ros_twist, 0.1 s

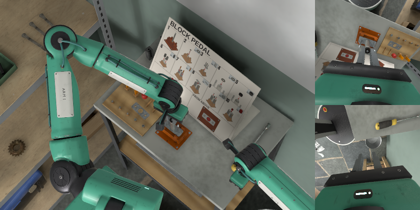R 425 -145 203, -1 1 -100, 100 0 -1, 29. L 454 185 144, -1 0 -100, -15 99 0, 15. Base. Camera -24 -319 1857, 26 31 -91, 65 -75 -7

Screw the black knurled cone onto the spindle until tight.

right_twist: {linear: {x: 0.000, y: 0.000, z: 0.000}, angular: {x: 0.00, y: 0.00, z: 0.00}}
right_gripper: {position: 0.029}
left_twist: {linear: {x: -0.001, y: 0.005, z: -0.001}, angular: {x: 0.02, y: 0.04, z: -2.04}}
left_gripper: {position: 0.000}
cmd_vel: {linear: {x: 0.000, y: 0.000}, angular: {z: 0.00}}
